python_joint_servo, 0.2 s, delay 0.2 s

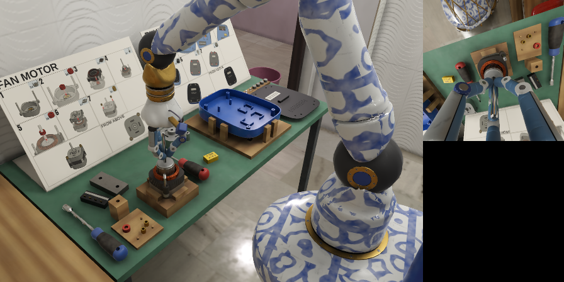R joints 1 21 0 109 0 50 -30, 486 -4 143, 0 0 -100, 87 48 0, 3, tips 0 -9 146, 9 4 147, -8 5 146. Torso joints 514. Base. Camera 81 585 682, 35 -73 -58, -90 -44 1
arm.servo_j([0.016, 0.368, 0.007, 1.904, 0.001, 0.869, -0.516])
arm.gripper.move(0.003)
arm.move_thumb(0.000, -0.009, 0.146)
arm.move_index(0.009, 0.004, 0.147)
arm.move_middle(-0.008, 0.005, 0.146)
torso.move(0.514)
base.move(0.000, 0.000, 0.000)

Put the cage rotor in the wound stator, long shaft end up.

arm.servo_j([0.016, 0.373, 0.007, 1.908, 0.001, 0.858, -0.515])
arm.gripper.move(0.000)
arm.move_thumb(0.000, -0.003, 0.143)
arm.move_index(0.000, -0.001, 0.141)
arm.move_middle(0.001, 0.000, 0.141)
